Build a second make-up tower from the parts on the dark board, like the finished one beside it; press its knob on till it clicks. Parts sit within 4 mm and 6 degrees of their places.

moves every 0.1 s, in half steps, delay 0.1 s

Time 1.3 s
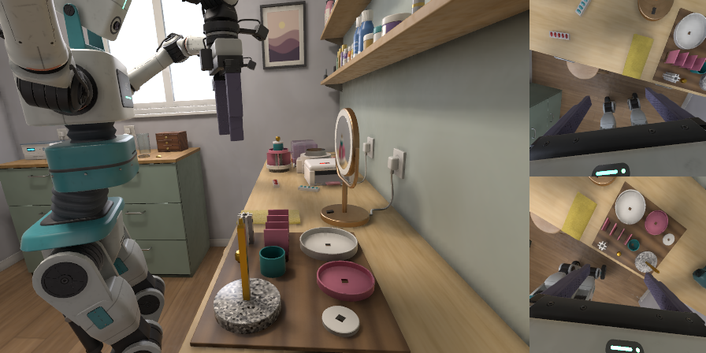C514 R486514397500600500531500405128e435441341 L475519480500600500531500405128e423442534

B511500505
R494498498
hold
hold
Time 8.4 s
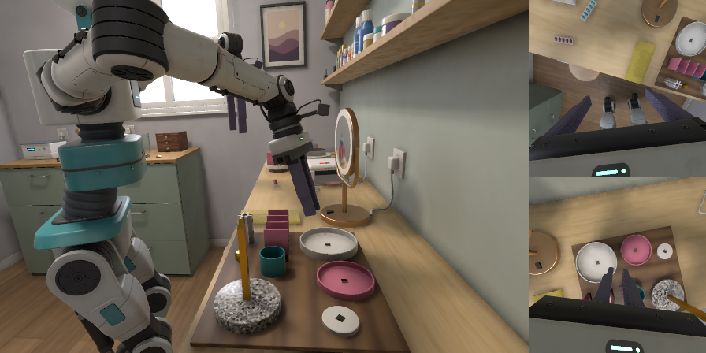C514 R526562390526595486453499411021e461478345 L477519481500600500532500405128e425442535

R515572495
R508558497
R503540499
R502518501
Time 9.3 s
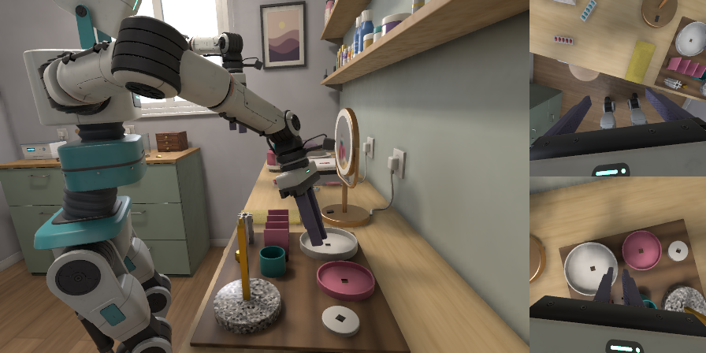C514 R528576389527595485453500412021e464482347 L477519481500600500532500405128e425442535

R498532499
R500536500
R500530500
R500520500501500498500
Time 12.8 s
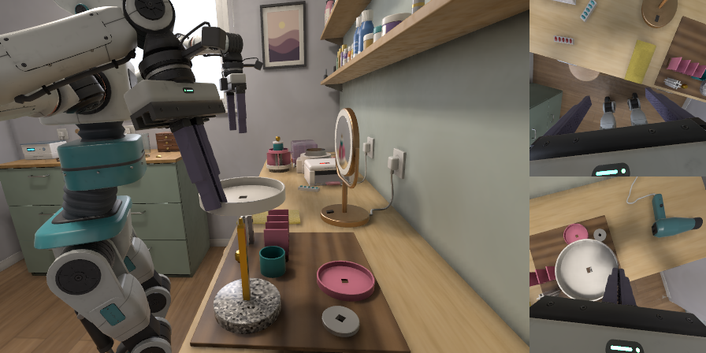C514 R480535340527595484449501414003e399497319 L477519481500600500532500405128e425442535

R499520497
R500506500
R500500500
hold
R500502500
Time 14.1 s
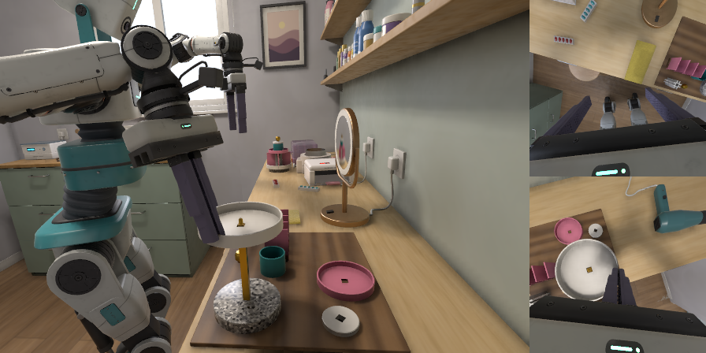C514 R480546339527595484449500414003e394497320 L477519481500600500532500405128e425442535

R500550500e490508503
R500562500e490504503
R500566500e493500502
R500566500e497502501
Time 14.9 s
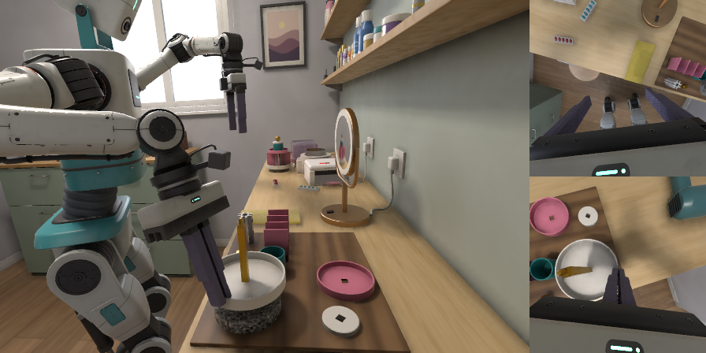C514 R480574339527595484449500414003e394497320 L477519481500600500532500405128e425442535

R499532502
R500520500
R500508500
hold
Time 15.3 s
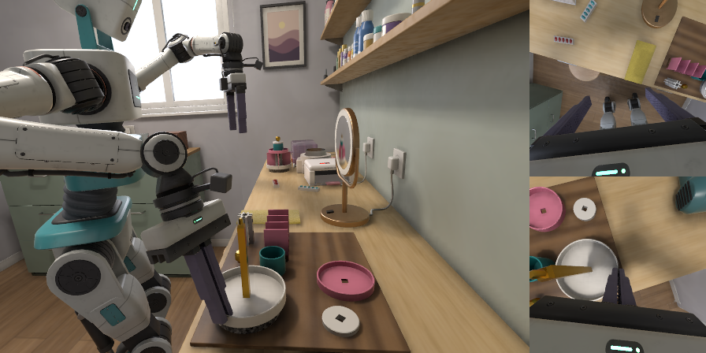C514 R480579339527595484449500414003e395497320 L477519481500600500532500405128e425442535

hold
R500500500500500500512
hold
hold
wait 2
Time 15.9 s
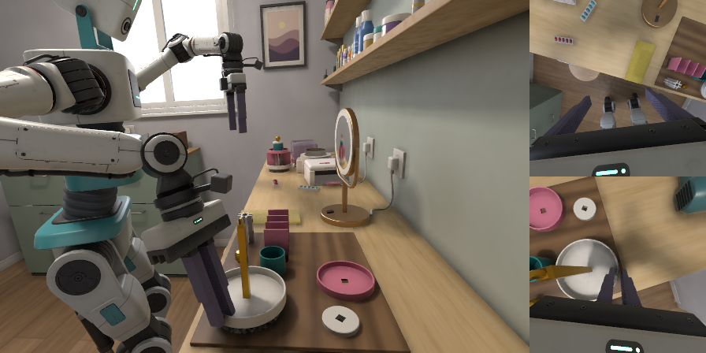C514 R480579339527595484449500414015e395497320 L477519481500600500532500405128e425442535

hold
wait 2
R500486500
R500466500
R500440500e488500502
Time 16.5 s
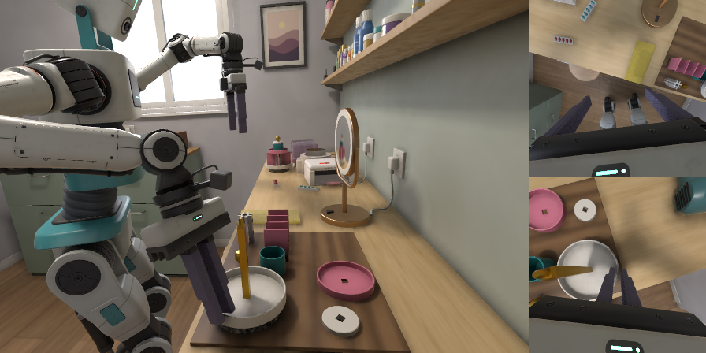C514 R480577339527595484449501414015e395497320 L477519481500600500532500405128e425442535

R500418500e490504503
R500404500e495504502
R499400502e506500500
R501402509e518500498
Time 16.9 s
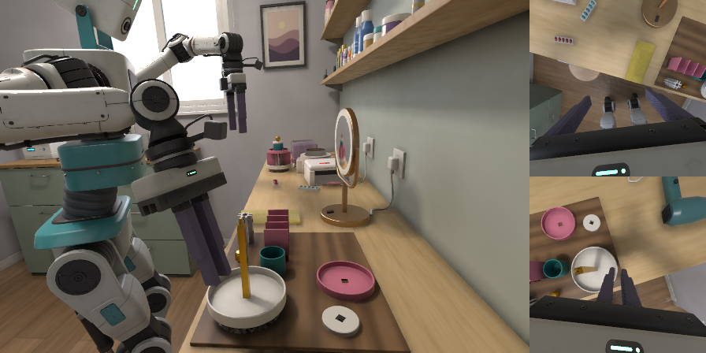C514 R480555339528595484449501414015e392497320 L477519481500600500532500405128e425442535

R504408523e534496496
R506430552502494505500e554486493
R506460578505486510539e569478493
R507492593506482513500e573474494
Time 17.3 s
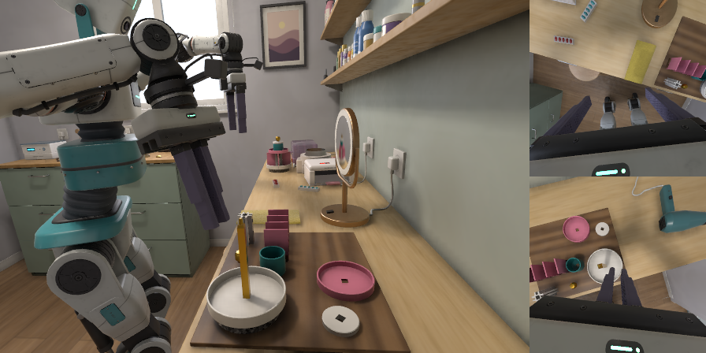C514 R480540350525596487453500412015e403495319 L477519481500600500532500405128e425442535

R506514599506482513500e575472499
R507522602506482511500
R508524600505484510500
R506528599504484512500
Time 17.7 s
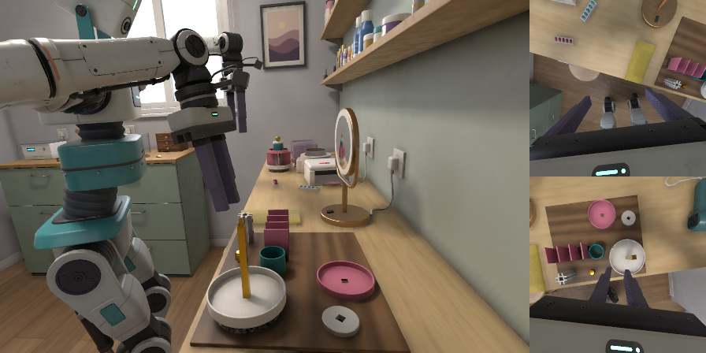C514 R482544372517598493465500406052e421488320 L477519481500600500532500405128e425442535

R506526599506482513500
R506524599506482511500
R506524599505484510500
R506526599504484512500e593470558
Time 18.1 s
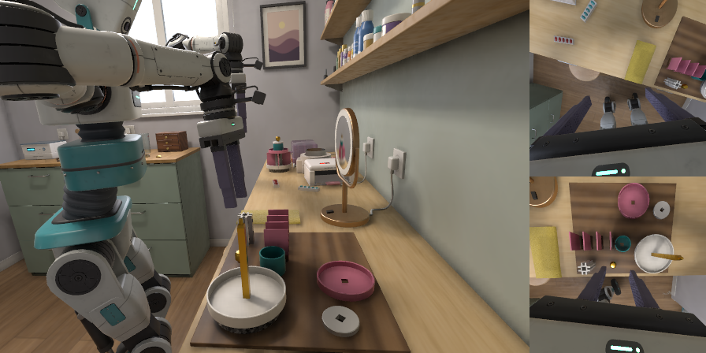C514 R483550394509600497478499403054e443481329 L477519481500600500532500405128e425442535

R505526597504484512500
R506528584503484510500
R503536568503486508500
R502536539
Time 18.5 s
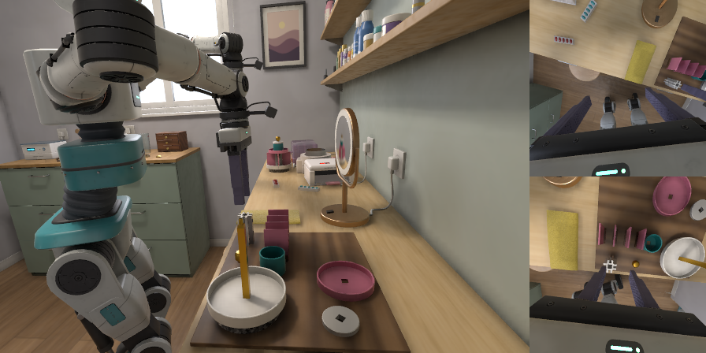C514 R484557413500600499489499401054e460478343 L477519481500600500532500405128e425442535

R500532515
R501518503
hold
R500500500
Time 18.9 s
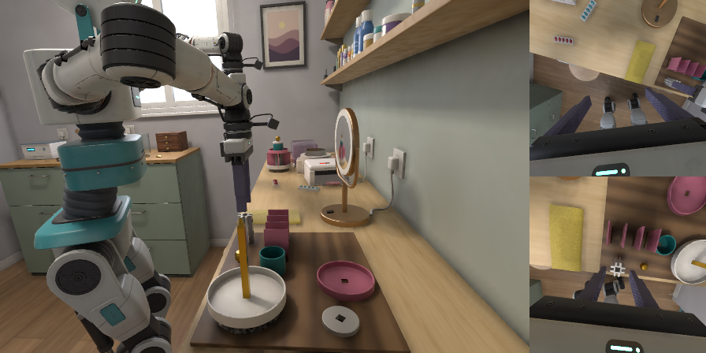C514 R484561415500600500490500401054e461479345 L477519481500600500532500405128e425442535

hold
R500502500
R500512500
R500526500
R500540500
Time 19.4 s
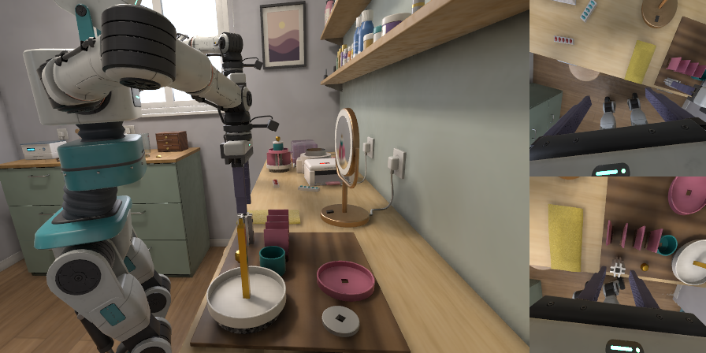C514 R484564415500600500490500401054e462480345 L477519481500600500532500405128e425442535

R500548500
R498540499
R500526500
hold
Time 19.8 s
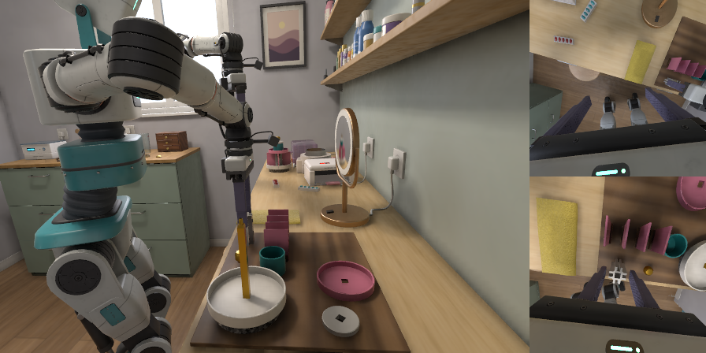C514 R484572415500600500490500401054e463483346 L477519481500600500532500405128e425442535

R500502500
R498500499500498500480
hold
hold
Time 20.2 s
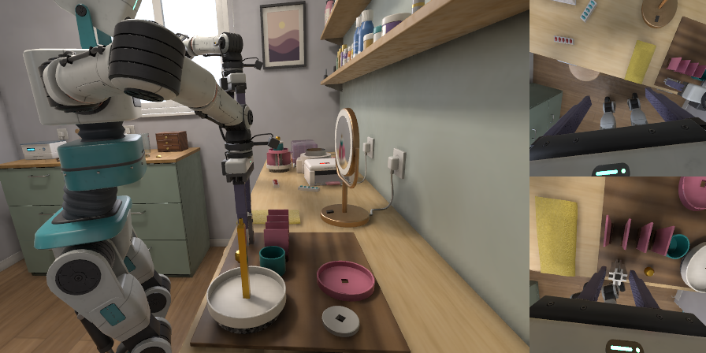C514 R484573415500600500490500400048e463483346 L477519481500600500532500405128e425442535

hold
hold
hold
R500484500500500500494
R501464498
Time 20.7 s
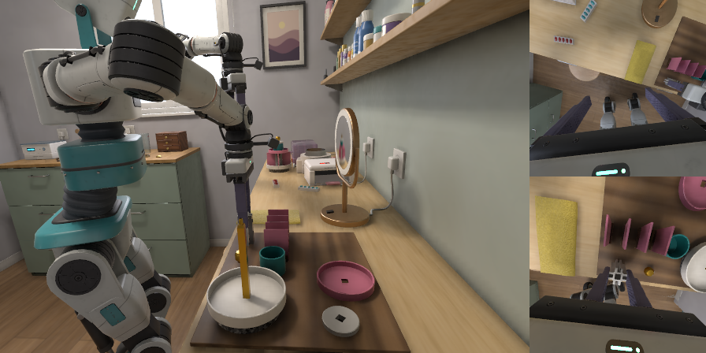C514 R484572415500600500491500400037e462483346 L477519481500600500532500405128e425442535

R502438490e487474489
R502418477
R502414456
R503422437
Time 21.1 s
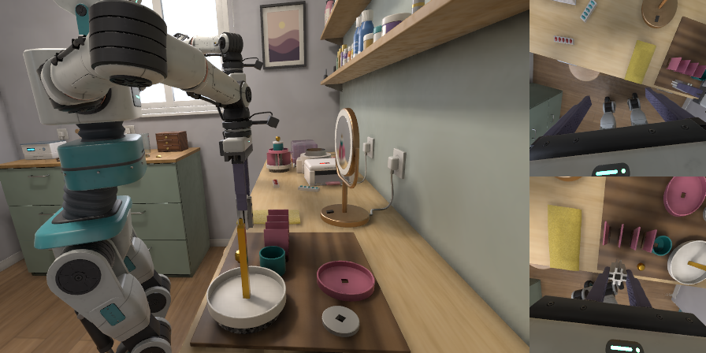C514 R484555409501600500491500400037e456478340 L477519481500600500532500405128e425442535

R505434422
R506444414
R505448412
R505450410
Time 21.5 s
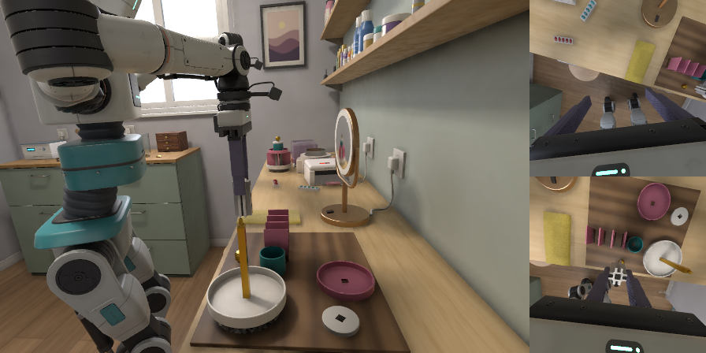C514 R486542391501600501491501400037e442480329 L477519481500600500532500405128e425442535

R505450410
R505448410
R507448410
R507450410
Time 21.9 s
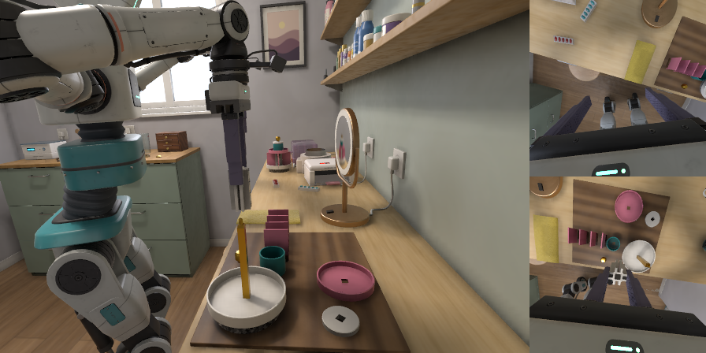C514 R487530371500600501491501400037e431483323 L477519481500600500532500405128e425442535

R506458412
R506472419498502499500
R505498448
R502520479
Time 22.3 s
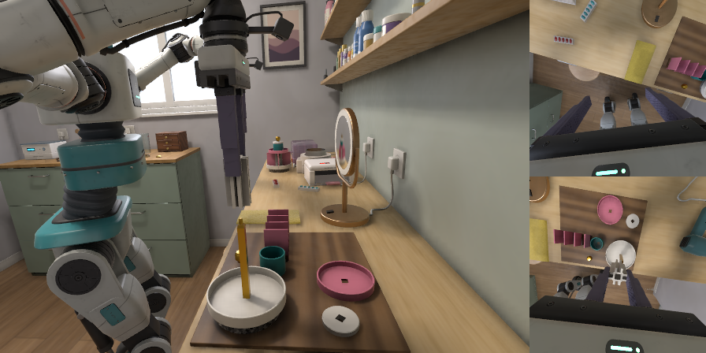C514 R488525355501600501490501401037e426485322 L477519481500600500532500405128e425442535

R501520496
hold
R500500500
hold
R500502500
R500510500e501506503
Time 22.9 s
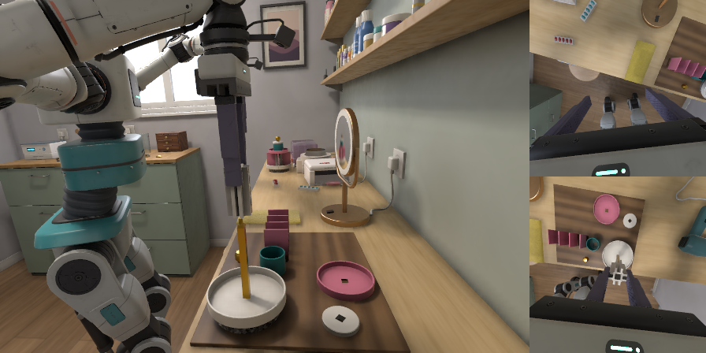C514 R488527354501600500490500401037e425485321 L477519481500600500532500405128e425442535

R500518500e497508501
R500522500500498500500e496506500
R500522500e496506500
R499522497e494504498
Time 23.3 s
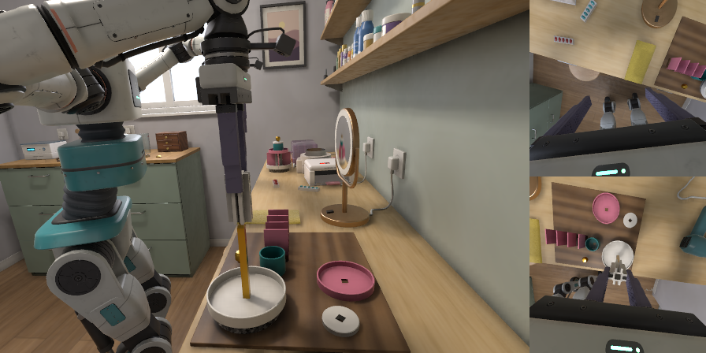C514 R488531354500600500491500400037e424487321 L477519481500600500532500405128e425442535

R501526498
R500542500
R499560502
R500568500
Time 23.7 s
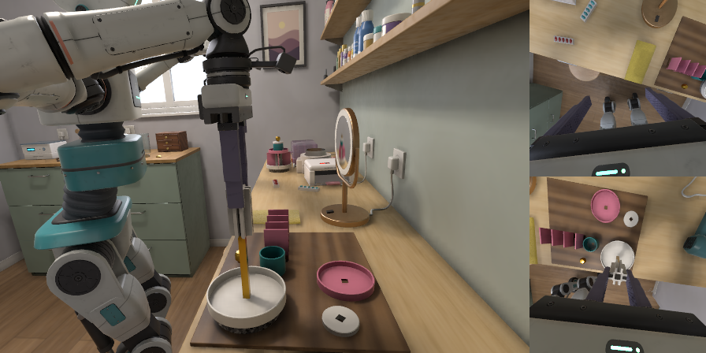C514 R488539354500600500491500400037e422488321 L477519481500600500532500405128e425442535

R500570500
R500572500
R500570500
R500562500
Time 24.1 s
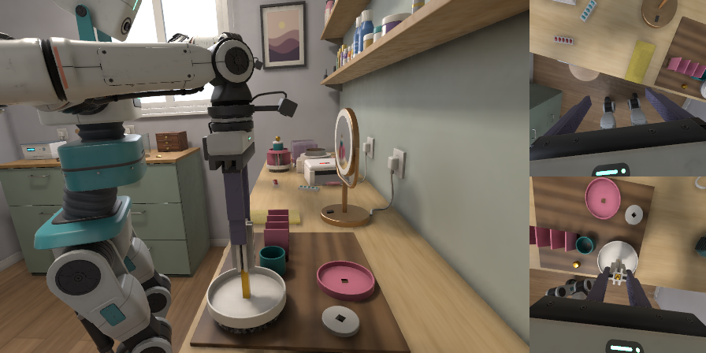C514 R488555354500600500491500400037e421488320 L477519481500600500532500405128e425442535

R500554500e503506503
R500538500
R500522500
hold
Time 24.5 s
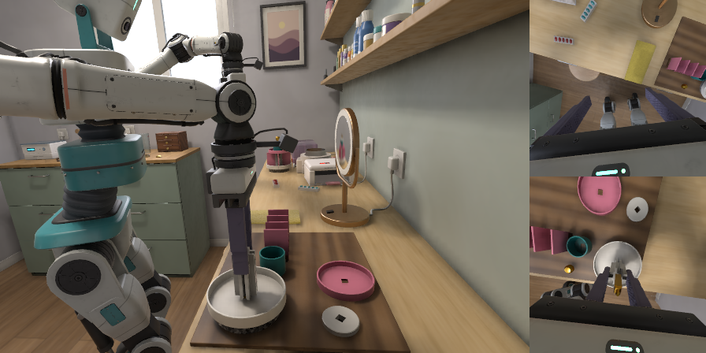C514 R488566354501600500491500400037e421488320 L477519481500600500532500405128e425442535

R500502500
hold
hold
R500500500499500502515
hold
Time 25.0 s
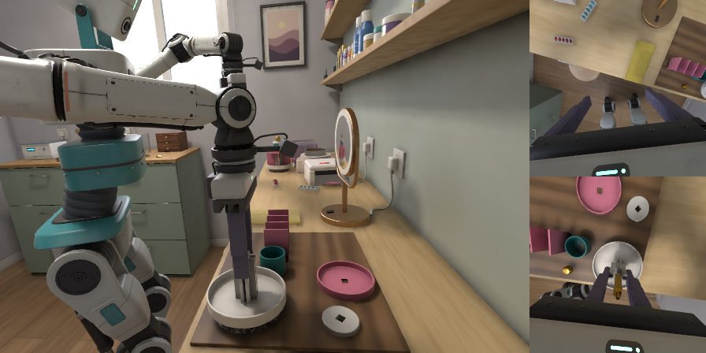C514 R488567354501600500491500400037e421488320 L477519481500600500532500405128e425442535

hold
hold
hold
hold
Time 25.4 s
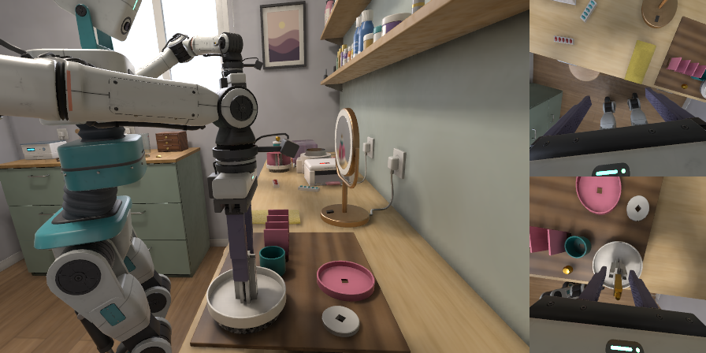C514 R488567354500600500491500400052e422488321 L477519481500600500532500405128e425442535

R500482500
R500462500
R500432500
R501408503
